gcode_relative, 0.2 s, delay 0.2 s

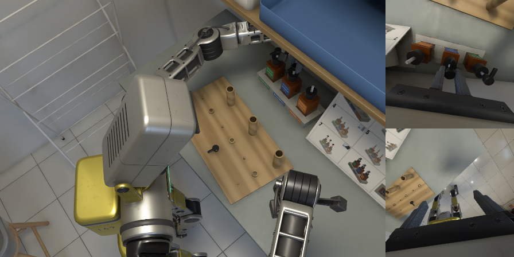R 379 -139 1209, 0 0 -100, 0 -100 0, 110. L 561 408 1030, 1 1 -100, -42 91 1, 24. Base. Camera 242 -325 2049, -6 48 -88, 98 -12 -13

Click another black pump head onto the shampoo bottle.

T2 G91 G1 X-0.1 Y0.1 Z-4.8 A0.0 B0.0 C0.0 S0.3
